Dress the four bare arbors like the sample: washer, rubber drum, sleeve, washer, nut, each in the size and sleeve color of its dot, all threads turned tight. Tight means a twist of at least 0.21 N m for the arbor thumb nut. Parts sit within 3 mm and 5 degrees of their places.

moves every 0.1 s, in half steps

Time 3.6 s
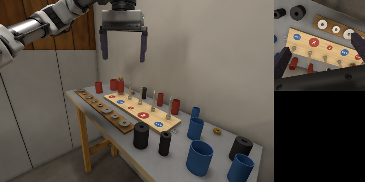C521 R490512346499600500403499525110e416480392

hold
B501497496
B502489487
B504479475
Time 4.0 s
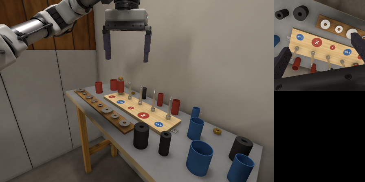C521 R494512343500600500404500527110e420480391

B505471465
B506468460
B506468461
B505472467
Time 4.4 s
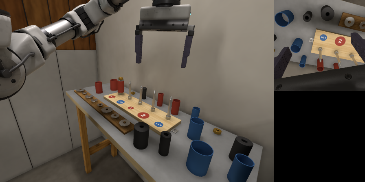C521 R518512330499600500408499538110e448480386

B504480476
B502491488
hold
hold
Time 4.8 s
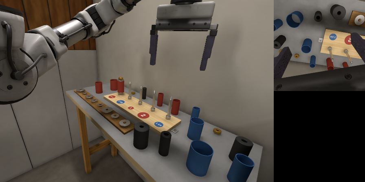C521 R524512325499600500409499541110e460480383

hold
hold
hold
hold
R492510507497496501500
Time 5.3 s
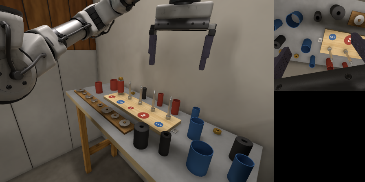C521 R524512325499600500409499541110e459480383

R481522517495492502460
R465542532492486503460
R452558544489480504460
R444568551487476505500e404536529
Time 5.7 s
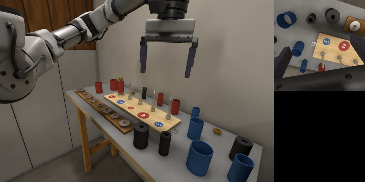C521 R518520331498600494405500532101e449487388

R440570555487474505460e388526521
R440570555488474503465e390538516
R443570554486474502500e396558512
R443570554486474502500
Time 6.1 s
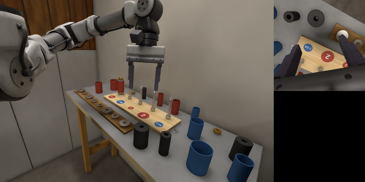C521 R505536343498599484401500513063e426496392

R442570556486474502500
R442570556486476502500
R444570555485476499500
R443570554485474499500
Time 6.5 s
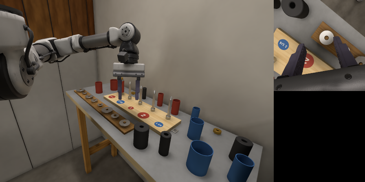C521 R493551355501596472400500494051e404511389

R443568554487474500500
R449564551489476499500
R457556544490480497500
R468540534492486498500
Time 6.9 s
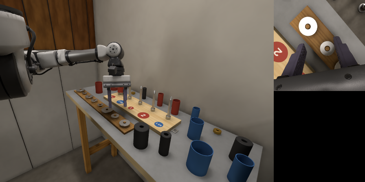C521 R482564365508593464403500477051e387523381

R479524521496492500500
R491512509
R497504501500498500500
R500500500
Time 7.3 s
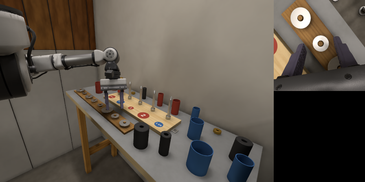C521 R479568368510592462404499473051e384526378

hold
hold
R502510501
R502522501
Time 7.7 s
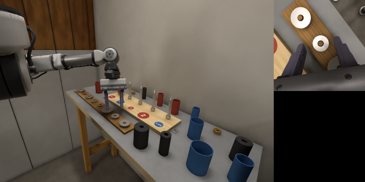C521 R479569368510592462404500473051e384526378

R502532501
R500538500
R500532500
R500522500
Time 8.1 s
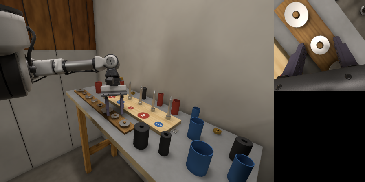C521 R479576368510592462404499473051e383529378

R499510502
hold
R500500500
R500500500500500500478
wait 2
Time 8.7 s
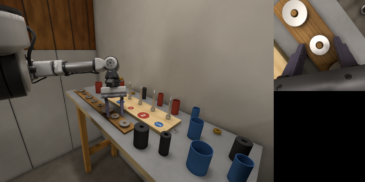C521 R479577368510592462404500473051e383530377

hold
hold
hold
hold
hold
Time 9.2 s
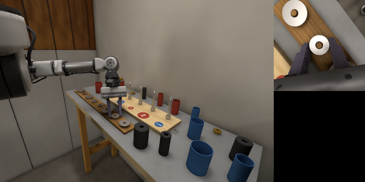C521 R479577368510592462404500473036e383530377

R501484498500500500493
R507466499
R530448499
R558438499
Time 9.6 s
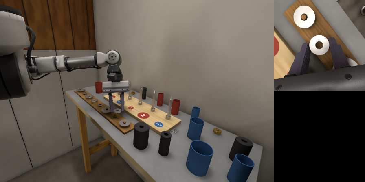C521 R483569368510592462404500473035e386527380

R581440497
R596446495
R600450495
R602450496
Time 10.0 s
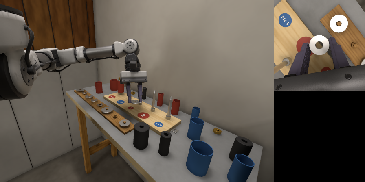C521 R501558367510592462404499473035e405519389

R602452496
R600452495
R599454497
R599456497
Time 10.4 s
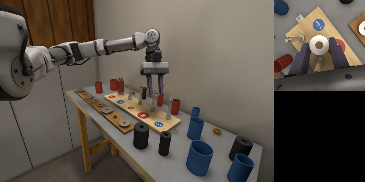C521 R525547367510592462404499473035e427512394

R589470496
R572488497
R545508499
R520518501
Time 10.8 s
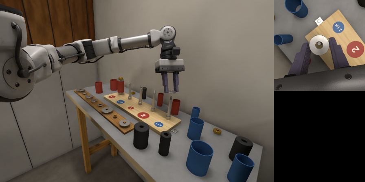C521 R538545366510592463404499473035e443508393

R504516500
hold
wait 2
R500502500
R500506500
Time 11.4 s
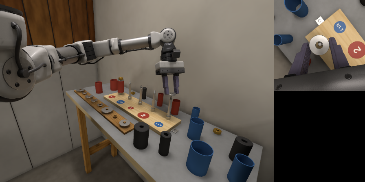C521 R538547366510592463404500473035e443510393

R500510500
R500512500
R500512500
R500512500
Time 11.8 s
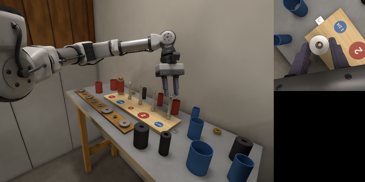C521 R539549366510592463404500473035e443511393

R499512502
R499512502
R500510500
R500510500
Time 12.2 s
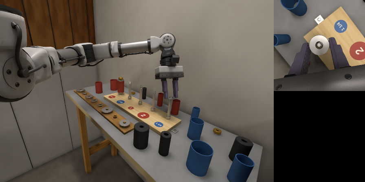C521 R538552366510592463404500473035e443512393

R500508500
R500506500
R500506500
R500506500
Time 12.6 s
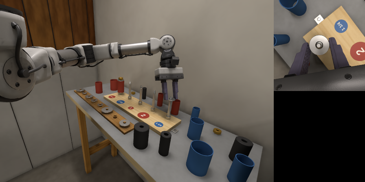C521 R538553366510592463404500473035e443513393

R500508500
R500506500
hold
hold
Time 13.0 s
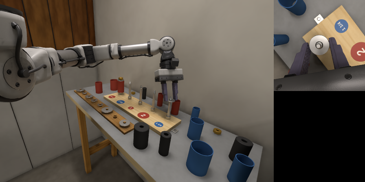C521 R538554366510592463404500473035e442513394

R500516500
R500534500
R500554500
R500564500
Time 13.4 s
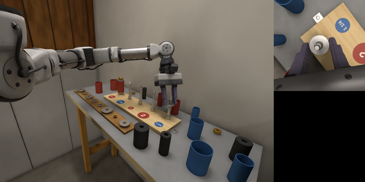C521 R538561366510592463404500473035e442517393

R500562500
R500550500
R500534500
R500522500
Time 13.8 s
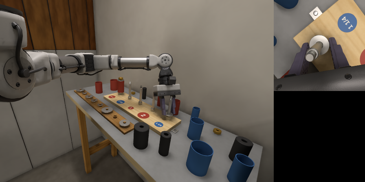C521 R538572366510592463404500473035e442522393

hold
hold
R500502500
hold
R500502500500500500510
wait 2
